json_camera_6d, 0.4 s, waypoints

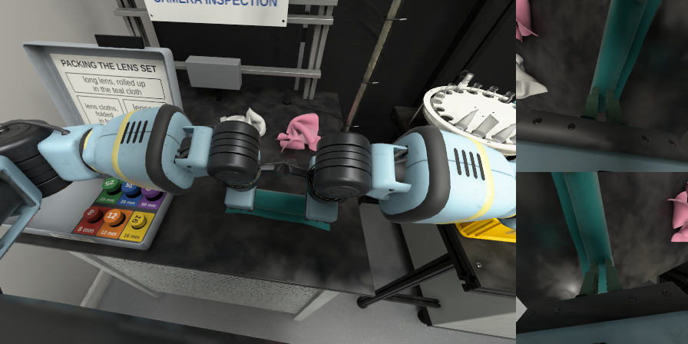R 118 67 479, 3 36 93, 15 -92 35, 14. L -20 49 495, 6 36 93, -14 93 -35, 14. Base. Head 8 50. Camera 458, 0 -64 -77
{"right": {"position": [0.118, 0.067, 0.479], "rotation": [-0.988, -0.128, 0.082, 0.149, -0.924, 0.352], "gripper": 0.014}, "left": {"position": [-0.020, 0.049, 0.495], "rotation": [0.988, 0.109, -0.110, -0.141, 0.927, -0.346], "gripper": 0.014}, "base": [0.000, 0.000, 0.000], "head": [0.140, 0.872]}

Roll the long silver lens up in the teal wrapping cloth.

{"right": {"position": [0.116, 0.079, 0.476], "rotation": [-0.988, -0.128, 0.081, 0.149, -0.924, 0.353], "gripper": 0.014}, "left": {"position": [-0.022, 0.060, 0.492], "rotation": [0.988, 0.109, -0.109, -0.140, 0.928, -0.346], "gripper": 0.014}, "base": [0.000, 0.000, 0.000], "head": [0.139, 0.872]}
